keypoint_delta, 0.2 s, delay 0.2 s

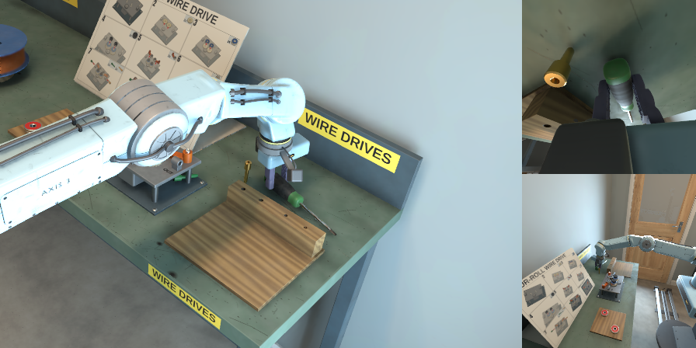R 121 688 926, 9 99 4, 80 -10 59, 29. Base. Camera 707, 8 59 81, 99 -14 0

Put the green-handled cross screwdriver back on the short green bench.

R503498505538496530491499495 B500500500
